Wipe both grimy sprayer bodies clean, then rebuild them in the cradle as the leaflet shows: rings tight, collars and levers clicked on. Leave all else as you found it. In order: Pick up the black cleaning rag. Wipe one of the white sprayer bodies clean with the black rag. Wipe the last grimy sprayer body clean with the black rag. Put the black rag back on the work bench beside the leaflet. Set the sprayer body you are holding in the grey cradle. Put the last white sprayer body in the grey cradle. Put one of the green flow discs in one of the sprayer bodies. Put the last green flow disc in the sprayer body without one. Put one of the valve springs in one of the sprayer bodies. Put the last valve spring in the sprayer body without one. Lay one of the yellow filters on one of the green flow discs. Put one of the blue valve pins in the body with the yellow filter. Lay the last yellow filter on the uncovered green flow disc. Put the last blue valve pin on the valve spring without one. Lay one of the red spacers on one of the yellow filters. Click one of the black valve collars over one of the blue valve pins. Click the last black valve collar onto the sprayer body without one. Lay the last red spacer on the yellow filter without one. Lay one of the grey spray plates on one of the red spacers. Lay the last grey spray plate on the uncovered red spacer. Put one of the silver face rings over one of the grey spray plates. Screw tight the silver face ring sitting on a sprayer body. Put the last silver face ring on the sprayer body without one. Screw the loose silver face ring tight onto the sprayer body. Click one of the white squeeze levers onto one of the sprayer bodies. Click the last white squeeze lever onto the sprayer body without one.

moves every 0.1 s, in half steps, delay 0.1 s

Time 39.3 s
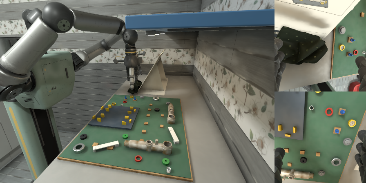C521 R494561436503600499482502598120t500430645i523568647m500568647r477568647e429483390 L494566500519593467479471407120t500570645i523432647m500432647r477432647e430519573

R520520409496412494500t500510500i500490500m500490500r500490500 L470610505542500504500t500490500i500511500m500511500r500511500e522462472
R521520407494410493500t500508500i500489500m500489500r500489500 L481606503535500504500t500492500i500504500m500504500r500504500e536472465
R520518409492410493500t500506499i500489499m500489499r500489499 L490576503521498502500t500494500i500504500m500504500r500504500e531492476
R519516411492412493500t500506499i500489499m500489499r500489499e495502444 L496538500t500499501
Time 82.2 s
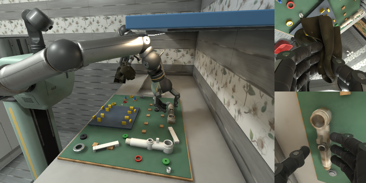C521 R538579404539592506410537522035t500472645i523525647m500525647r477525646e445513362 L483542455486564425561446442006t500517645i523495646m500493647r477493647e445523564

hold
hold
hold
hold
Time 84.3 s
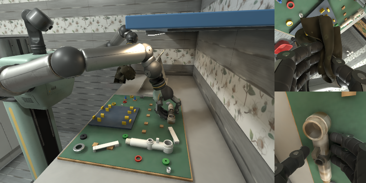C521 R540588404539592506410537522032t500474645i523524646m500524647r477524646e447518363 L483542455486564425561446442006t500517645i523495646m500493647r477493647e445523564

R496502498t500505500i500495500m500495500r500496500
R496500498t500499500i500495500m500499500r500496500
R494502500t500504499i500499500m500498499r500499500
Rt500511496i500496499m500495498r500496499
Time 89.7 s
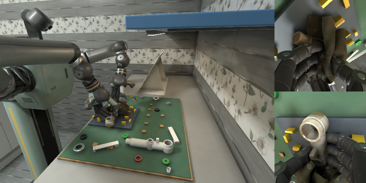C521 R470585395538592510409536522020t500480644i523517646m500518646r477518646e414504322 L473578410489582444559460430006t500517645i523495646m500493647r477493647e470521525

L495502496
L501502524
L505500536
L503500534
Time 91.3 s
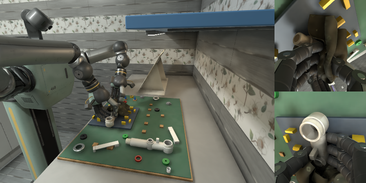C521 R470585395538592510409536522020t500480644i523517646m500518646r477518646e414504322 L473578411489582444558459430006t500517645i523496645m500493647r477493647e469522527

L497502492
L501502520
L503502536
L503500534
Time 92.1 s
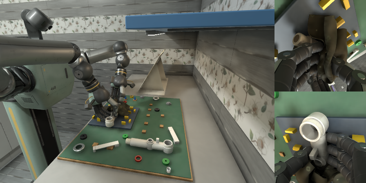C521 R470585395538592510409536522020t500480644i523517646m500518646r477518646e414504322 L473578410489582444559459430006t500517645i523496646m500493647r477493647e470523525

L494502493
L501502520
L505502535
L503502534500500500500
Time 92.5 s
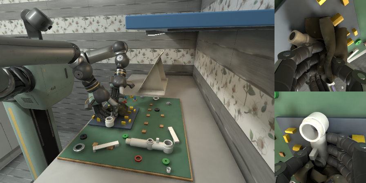C521 R470585395538592510409536522020t500480644i523517646m500518646r477518646e414504322 L474578412489582444558459430006t500517645i523496646m500493647r477493647e469523527

L499502508
L495502481
L493502465
L492502467
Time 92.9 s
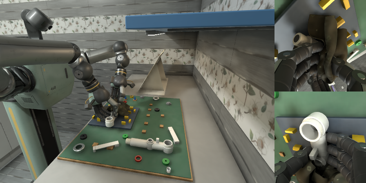C521 R470585395538592510409536522020t500480644i523517646m500518646r477518646e414504322 L473578410489582444558459430006t500517645i523496646m500493647r477493647e470523525

L496502494
L502502522
L503502536
L503502536
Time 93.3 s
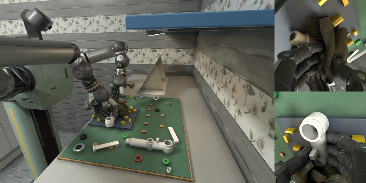C521 R470585395538592510409536522020t500480644i523517646m500518646r477518646e414504322 L474578411489582444558459430006t500517645i523496646m500493647r477493647e470523525

L502502522
hold
hold
hold
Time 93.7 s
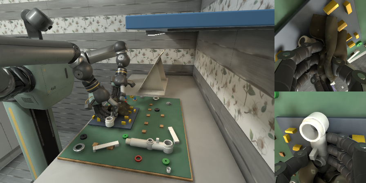C521 R470585395538592510409536522020t500480644i523517646m500518646r477518646e414504322 L474579415489582443558459430006t500517645i523495646m500493647r477493647e469524529

hold
hold
L500462506502504494500
L502418512505508489500
L501382513506512485500
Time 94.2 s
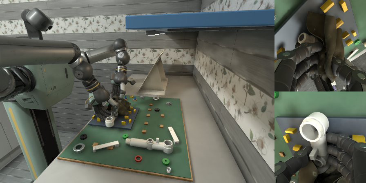C521 R470585395538592510409536522020t500480644i523517646m500518646r477518646e414504322 L474570416491583445555458427006t500517645i523495646m500493647r477493647e467518529

R498500499 L502368520509514484500
R496486498499494502500 L509376547509516482500e458414507
R494470498498484506500 L516394578512518481500e440412531
R494464500494462508500 L520436610511516483500e429430557
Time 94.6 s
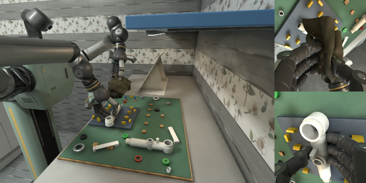C521 R470582395536593511407534517020t500480644i523517646m500518646r477518646e412503322 L477545427496588452540458419006t500517645i523495646m500493647r477493647e458500531

R494468500494442510500 L522474630511516483500e430460575
R501472498495430511500 L527494641511516485500e431476578
R507478494496428509500 L528498637510516487500e430478566
R510486491499428508500 L527500634512516486500e428478555
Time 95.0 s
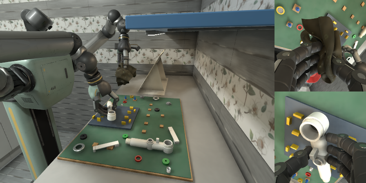C521 R469577394520596522409526469020t500480644i523517646m500518646r477517646e409503320 L483541456501591459524460412006t500517645i523495646m500493647r477493647e441493548

R515490489504428506500 L525500635512516486500e436486545
R521494487507428505500 L525498640512516486500e449498540
R522500488510428502500 L527500641514516486500e462504534
R519508490513426501500 L527510639514516486500e469508528
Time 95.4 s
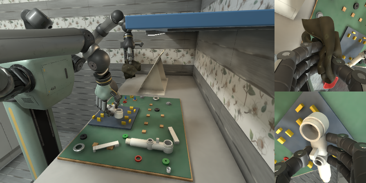C521 R473576392501595532437526427020t500480644i523517646m500518646r477517646e413504322 L489541487507594465509465407006t500517645i523494646m500493647r477493647e429492559

R513514495513432499500 L525526625516518487500e470508526
R504518500514446497500 L517568591517518485500
R499518502510462497500 L508608553517518485500
R497512501505480498500 L501634524518518488500
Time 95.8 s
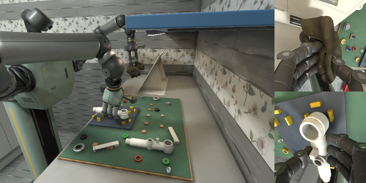C521 R475579392486591538472534410020t500480644i523517646m500518646r477517646e418504325 L494556507512596474493475404006t500517645i523494646m500493647r477493647e425500567

R498502499503494499500 L498634506515518489500e520566525
L496620498513514490500e520560519
L496592498510510491500
L496560498507508494500
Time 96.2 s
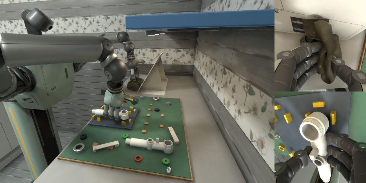C521 R475580392486591539475535410020t500480644i523517646m500518646r477517646e418505325 L494582508517597482481485403006t500517645i523494646m500493647r477493647e428512572

L496530498503504497500
L496512498
hold
hold
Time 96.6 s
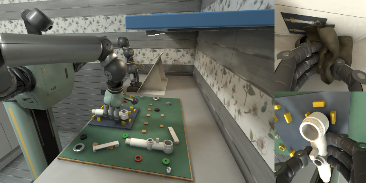C521 R475580392486591539475535410020t500480644i523517646m500518646r477517646e418505325 L494587508517597483479487403006t500517645i523494646m500493647r477493647e429514572

R498510499499502502500
R499520502501504503500 Lt500504500i500492501m500494500r500493500
R502518501501502503500 Lt500515501i500478502m500480501r500479501
R505508498500500500500 Lt500522500i500476501m500473500r500473500
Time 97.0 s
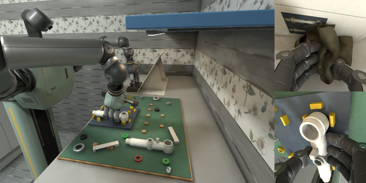C521 R476583392485591540472535410020t500480644i523517646m500518646r477517646e419506325 L494587508517597483479487403016t500520645i523487647m500487647r477486647e429514572

R503504497499500497500 L498498499i500475499m500475499r500476499
R501504498500500496500 Lt500513499i500484499r500485499
R500504500499500493500
R498506499499500493500 L499496497
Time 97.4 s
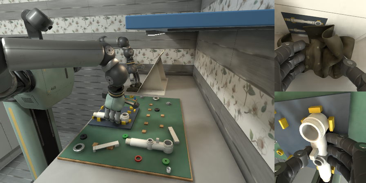C521 R476584392487591539474535410020t500480644i523517646m500518646r477518646e419507325 L494586508517597483479487403058t500539645i523464647m500463647r477463647e429514572

R498504499 L498482499
R498504499 L500462496499500497500
R498502499501500498500 L499444471
L497436445500500496500e514448467
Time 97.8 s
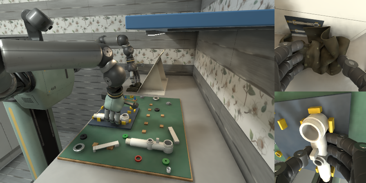C521 R476585392489592539474535410020t500480644i523517646m500518646r477517646e418508324 L494579506519597482479486403060t500540645i523463647m500462647r477462647e429511571

L495452416e525442454
L493472400499500497500e537450446
R499500497 L495482396499500497500e542454439
L496484399500502496500e539456436
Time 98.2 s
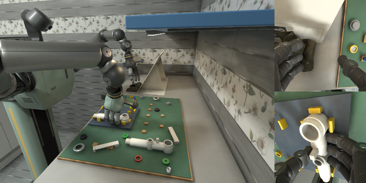C521 R476585392489592539475535410020t500480644i523517646m500518646r477517646e418508324 L493572488521596483479487403060t500540645i523463647m500462647r477462647e433502562

L495488416e531468446
L496490442497500497500e520480461
L498494469
hold
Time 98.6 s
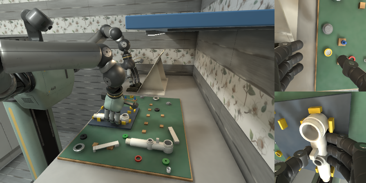C521 R476585392489591539475535410020t500480644i523517646m500518646r477517646e418508324 L492570472523596482478487403060t500540645i523463647m500462647r477462647e440493550

hold
L497498501
Rt500512496i500494499m500493498r500495499
R499498497t500504499i500498500m500498500r500498500
R499496497t500499500i500501500m500501500r500501500
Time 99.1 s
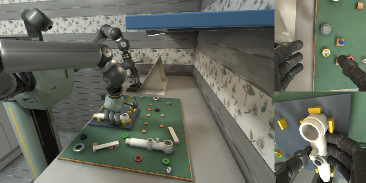C521 R476585392489592539475535410021t500480645i523517646m500518647r477517646e418508324 L492570472523596482478487403060t500540645i523463647m500462647r477462647e440494550

R499494497
R499494497m500501500r500501500
R499494497t500499500i500501500m500501500r500502500
R499490497498500499500t500497500i500503500m500504500r500504500
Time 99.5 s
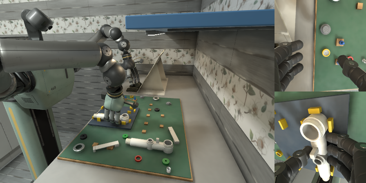C521 R476584392489592539474535410023t500479645i523518646m500519647r477518646e418507324 L492570472523596482478487403060t500540645i523463647m500462647r477462647e440494550

R502472490497500497500t500493500i500508500m500508500r500507500
R511458479494500493500t500492500i500509500m500509500r500509500
R539468451485500485500i500508500
R569488427474500479500t500496500
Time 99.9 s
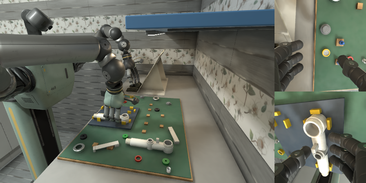C521 R478579389492593537475534409034t500474645i523524646m500526647r477524646e416504324 L492570472523596482478487403060t500540645i523463647m500462647r477462647e440494550

R583500413469500474500e514470534
R584502411468498474500
R585502409466498473500
R582502410468500474500
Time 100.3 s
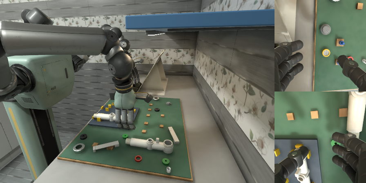C521 R498578368511599513481515403042t500470645i523529646m500529647r477528646e419497332 L492570472523596482478487403060t500540645i523463647m500462647r477462647e440494550

R567502426474500479500
R551502443479500483500
R530500469
hold
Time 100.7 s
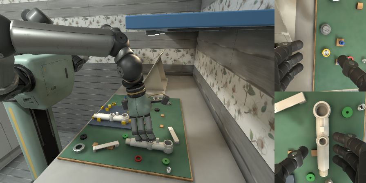C521 R512579353525597496483501402042t500470645i523529646m500529647r477528646e422498335 L492570472523596482478487403060t500540645i523463647m500462647r477462647e440494550

R498498499
hold
R497504501
R499524502498504499500
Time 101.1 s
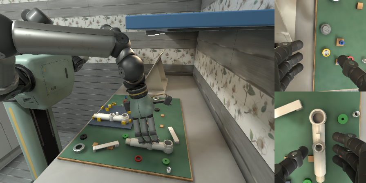C521 R512579353525597496482500402042t500470645i523529646m500529647r477528646e422498335 L492570472523596482478487403060t500540645i523463647m500462647r477462647e440494550

R500544504498508499500
R501548503
R502538501e515534491
R501522498
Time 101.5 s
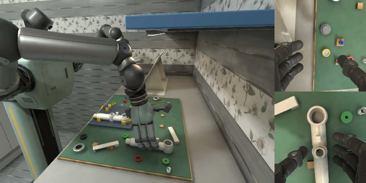C521 R513587353525597494479499402042t500470645i523529646m500529647r477528646e425503333 L492570472523596482478487403060t500540645i523463647m500462647r477462647e440494550

hold
Rr500501501
hold
Rt500502500i500499500m500498500r500500501
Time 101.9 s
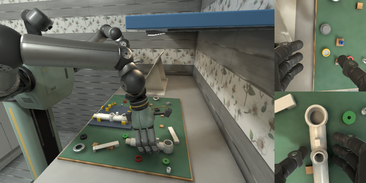C521 R513589353525597494479499402042t500470645i523529646m500529647r477528646e425504333 L492570472523596482478487403060t500540645i523463647m500462647r477462647e440494550

R498502499t500505500i500495500m500494500r500497501
Rt500509500i500492500m500491500r500493501
Rt500511500i500490500m500489500r500490501
Rt500511500i500489500m500493500r500488500
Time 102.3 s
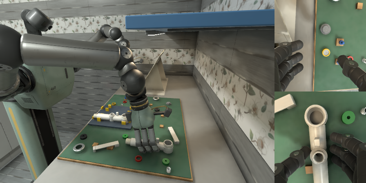C521 R513589353525597494479499402027t500476645i523522646m500521647r477526647e425504333 L492570472523596482478487403060t500540645i523463647m500462647r477462647e440494550

Rt500499500i500496501m500494500r500488500
R498506504503502499500i500501500m500499499r500492499
R500506504r500491498
Rr500491498
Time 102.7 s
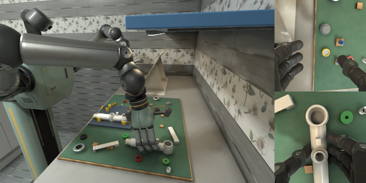C521 R513589352525597493478499402026t500476645i523519647m500519647r477525648e425504333 L492570472523596482478487403060t500540645i523463647m500462647r477462647e440494550

hold
Rr500492499
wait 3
Rt500504499i500498500m500499500r500495499
Rt500510497i500495499m500496499r500492498
Rt500516495i500492498m500493498r500488497
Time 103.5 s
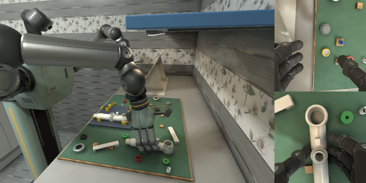C521 R513589353525597493478499402024t500478645i523519646m500519646r477525648e426504334 L492570472523596482478487403060t500540645i523463647m500462647r477462647e440494550

Rt500515494m500492497r500487496
Ri500492497m500489497r500489497
Rt500513495r500492498
Rr500493498
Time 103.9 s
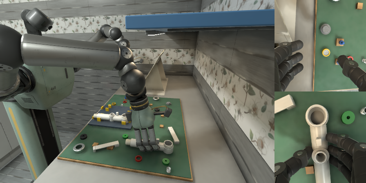C521 R513589353525597494478499402021t500480644i523518646m500519646r477520646e425504333 L492570472523596482478487403060t500540645i523463647m500462647r477462647e440494550

R499506502
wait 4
R495482502
R491456507
R479426520500500500500t500511497i500494499m500490497r500495500
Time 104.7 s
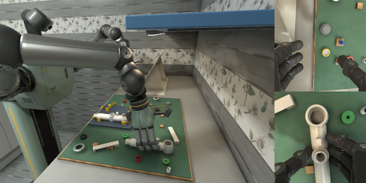C521 R513587353525597494478500402021t500480644i523516645m500519646r477519646e424502333 L493570472523596482478487403060t500540645i523463647m500462647r477462647e440494550

R466414540t500509497i500496499m500491497r500497499 L496496500500500500500
R453438572501498503500t500510497m500490497r500496499
R443476596t500513495i500495498r500495498
R442498606t500514495i500494498m500489496r500494499
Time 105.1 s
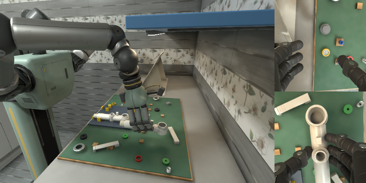C521 R505573365524597494479500402021t500480644i523516646m500518647r477519647e421495336 L492570472523596482478487403060t500540645i523463647m500462647r477462647e440494550

R442500606499502502500e502466538
R440498603m500488496e503462546
R439498607501500503500r500494498e509476542
R440500605e517486544
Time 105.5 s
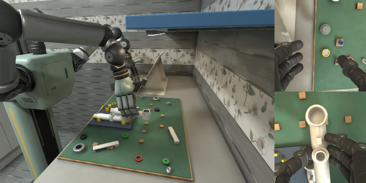C521 R494573385524597493478499402021t500480644i523516646m500518646r477519647e421489342 L492570472523596482478487403060t500540645i523463647m500462647r477462647e440494550

R440500605501498503500t500512496i500495499m500490497r500496499e521486550
R440500605501500503500t500514495m500489496r500495498e520486556
R445506598501500503500m500488496
R464528567501500503500i500494498
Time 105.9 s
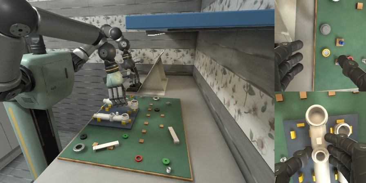C521 R479574411522597494478499402021t500480644i523516646m500518647r477519647e425485356 L492570472523596482478487403060t500540645i523463647m500462647r477462647e440494550

R486546529
R498534506
R498510499
Rt500512496i500495498m500489496r500496499 L496498498
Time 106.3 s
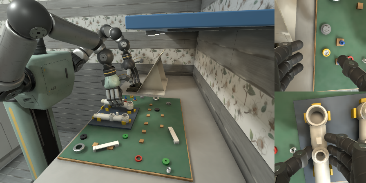C521 R476581418521598494478499402021t500480644i523516646m500518647r477519646e429488358 L493570472523596482478487403060t500540645i523463647m500462647r477462647e440494550

Rt500510497i500497499m500491497r500497500
R498500499
R498510499495500496500
R498518499491498490500
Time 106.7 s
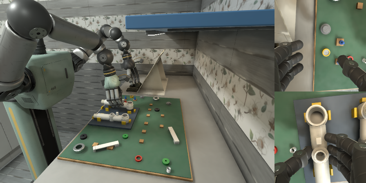C521 R476581418521597494478499402021t500479645i523516646m500518647r477519647e429488359 L492570472523596482478487403060t500540645i523463647m500462647r477462647e440494550

R501514498492498493500
R503508497497500497500
R503506497499500497500
R502504496500500496500
